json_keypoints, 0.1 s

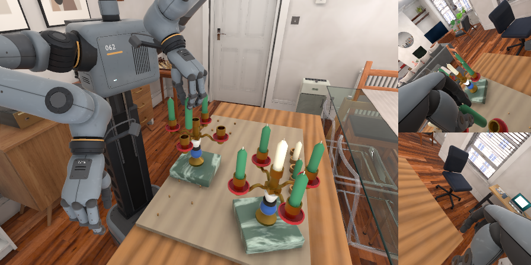R 519 -364 182, 0 1 -100, 66 -75 -1, 28, tips 16 16 123, 26 76 125, 6 43 75, -13 40 67. L 486 -62 330, 1 0 -100, -100 1 -1, 12, tips 17 -31 123, 25 -60 125, 6 -60 124, -13 -42 57. Base. Camera 869 -441 567, -57 63 -53, 75 67 -1
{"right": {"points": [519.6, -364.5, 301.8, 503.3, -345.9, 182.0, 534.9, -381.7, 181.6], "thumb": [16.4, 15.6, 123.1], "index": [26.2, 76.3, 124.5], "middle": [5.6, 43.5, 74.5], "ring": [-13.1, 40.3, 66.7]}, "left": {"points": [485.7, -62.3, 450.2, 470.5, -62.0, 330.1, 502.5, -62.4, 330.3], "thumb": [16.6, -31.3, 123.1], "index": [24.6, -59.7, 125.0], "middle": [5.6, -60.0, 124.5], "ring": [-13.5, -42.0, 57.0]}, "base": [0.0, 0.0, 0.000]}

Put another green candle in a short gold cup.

{"right": {"points": [520.2, -364.1, 301.9, 504.0, -345.7, 182.1, 535.3, -381.1, 181.8], "thumb": [17.2, 15.1, 123.1], "index": [26.5, 76.3, 124.5], "middle": [5.6, 43.5, 74.2], "ring": [-13.2, 40.6, 66.5]}, "left": {"points": [474.3, -70.9, 440.9, 464.4, -70.7, 320.9, 484.4, -70.9, 320.9], "thumb": [18.6, -49.4, 117.1], "index": [23.6, -47.9, 120.6], "middle": [5.6, -51.6, 121.1], "ring": [-13.3, -41.3, 57.1]}}
